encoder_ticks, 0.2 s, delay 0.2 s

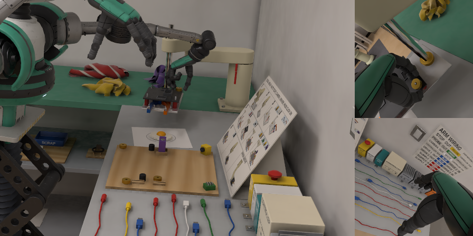R joints 12 98 35 94 98 -95 9, 393 -472 456, 0 0 -100, 100 0 0, 96, tips 15 -12 123, 21 106 124, 4 106 125, -13 107 122, -28 104 102. L joints 97 47 -107 36 -95 114 -32, 473 555 134, 1 0 -100, 95 -30 1, 32, tips 15 -24 125, 24 -71 125, 6 -71 125, -10 -40 66, -21 -39 59. Torso joints 293. Base. Camera 566 -1638 713, -4 95 -31, 99 7 8
2187,3167,2450,3116,3160,965,2148,96,15,-12,123,21,106,124,4,106,125,-13,107,122,-28,104,102,3152,2579,828,2458,964,3347,1679,32,15,-24,125,24,-71,125,6,-71,125,-10,-40,66,-21,-39,59,293,0,0,2048

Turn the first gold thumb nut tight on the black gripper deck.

2187,3167,2450,3116,3160,966,2148,96,15,-12,123,21,106,124,4,106,125,-13,107,122,-28,104,102,3155,2586,828,2467,962,3347,1680,14,15,-36,125,24,-60,125,6,-60,125,-10,-40,66,-22,-39,59,293,0,0,2048
